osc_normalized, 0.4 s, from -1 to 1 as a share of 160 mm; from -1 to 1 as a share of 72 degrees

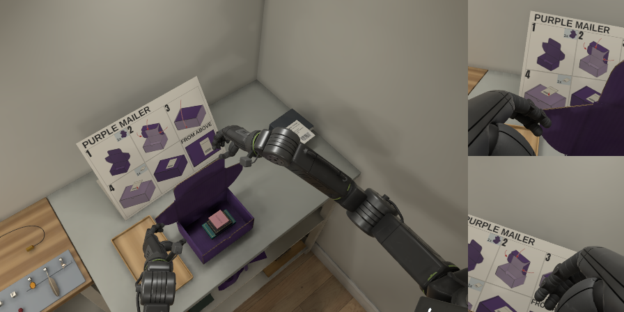R 684 -11 309, 24 43 -87, 96 1 27, 16, tips 13 25 104, 18 53 105, 3 53 105, -10 54 102, -23 56 92. L 585 189 191, 30 -68 -66, -88 -47 9, 60, tips 12 -3 105, 20 -76 105, 5 -75 105, -8 -34 56, -18 -33 50. Base. Camera 202 247 1101, 47 -30 -83, -50 -86 2

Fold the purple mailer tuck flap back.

[-0.002, 0.001, 0.001, 0.000, 0.000, 0.000, 0.61, 0.000, 0.000, 0.000, 0.000, 0.000, 0.000, 0.000, 0.000, 0.000, 0.000, 0.000, 0.000, 0.000, 0.000, 0.000, 0.000, 0.003, 0.047, -0.329, -0.091, 0.056, -0.50, 0.000, 0.000, 0.000, 0.000, 0.000, 0.000, 0.000, 0.000, 0.000, 0.000, 0.000, 0.000, 0.000, 0.000, 0.000, 0.000, 0.000, 0.000]
